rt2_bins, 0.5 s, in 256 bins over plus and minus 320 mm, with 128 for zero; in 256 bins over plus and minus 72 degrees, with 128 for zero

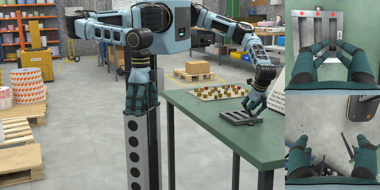R 151 -482 1070, 0 0 -100, 0 100 0, 112, tips 19 -66 131, 19 66 131, -19 66 131, -19 -66 131. L 411 104 908, -26 34 -90, 74 68 4, 15, tips 19 16 131, 19 -16 131, -19 -16 131, -19 16 131. Base. Camera 627 -1361 1369, -46 85 -25, 88 46 -4

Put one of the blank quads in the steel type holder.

0 128 128 128 128 128 128 0 128 128 128 128 128 128 128 128 128 128 128 128 129 128 128 127 129 128 220 128 128 128 128 128 128 128 128 128 128 128 128 128 128 128
